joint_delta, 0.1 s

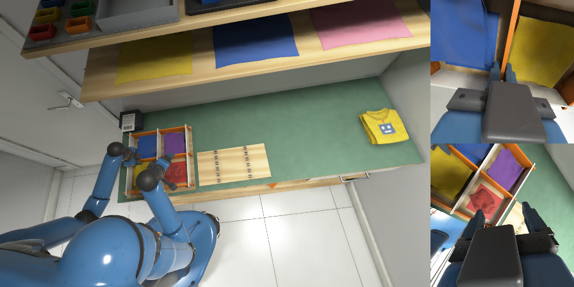R joints -16 -14 147 -8 -101 -39, 395 -157 205, 52 1 -85, 67 -63 40, 84. L joints -22 10 93 -2 -100 -67, 481 61 35, 6 0 -100, -100 -2 -6, 13. Torso joints 686. Base. Camera 114 -455 1044, 39 7 -92, -7 -99 -11

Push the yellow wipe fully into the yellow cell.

R500501499500500500500 L505498504498501494499
